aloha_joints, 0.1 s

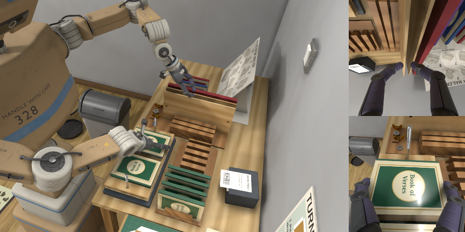R joints 73 -10 -89 55 -45 6 148, 400 177 78, -2 68 -73, 100 4 0, 126, tips 0 -85 139, 0 86 139. L joints 110 53 -103 107 -76 -23 56, 511 397 215, 56 18 -81, -12 98 14, 15, tips 0 16 146, 0 -15 147. Torso joints 507. Base. Camera 680 -473 914, -19 69 -69, 94 32 6
[1.911, 0.925, -1.804, 1.869, -1.327, -0.407, 0.978, 0.12, 0.000, 0.016, 0.146, 0.000, -0.015, 0.147, 1.282, -0.180, -1.555, 0.959, -0.793, 0.096, 2.586, 1.00, 0.000, -0.085, 0.139, 0.000, 0.086, 0.139, 0.507, 0.000, 0.000, 0.000]

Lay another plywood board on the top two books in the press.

[1.903, 0.923, -1.805, 1.860, -1.318, -0.412, 0.970, 0.12, 0.000, 0.016, 0.146, 0.000, -0.015, 0.147, 1.281, -0.181, -1.556, 0.958, -0.792, 0.095, 2.585, 1.00, 0.000, -0.072, 0.145, 0.000, 0.065, 0.147, 0.507, 0.000, 0.000, 0.000]
